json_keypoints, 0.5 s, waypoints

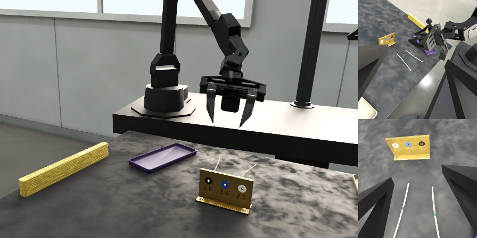R 397 -223 924, 78 1 -62, 6 -100 6, 56. L 283 39 1107, 38 -85 -37, -91 -42 3, 66. Camera 1075 -161 1130, -93 -23 -29, -26 97 4
{"right": {"points": [303.1, -224.4, 999.2, 394.4, -185.0, 922.1, 399.1, -260.8, 926.3]}, "left": {"points": [237.6, 141.2, 1151.0, 244.3, 21.2, 1108.4, 322.3, 57.5, 1105.5]}}

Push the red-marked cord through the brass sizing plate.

{"right": {"points": [343.8, -155.6, 959.6, 416.2, -131.5, 859.5, 400.1, -205.7, 858.8]}, "left": {"points": [237.6, 141.3, 1150.9, 244.5, 21.4, 1108.2, 322.4, 57.7, 1105.3]}}
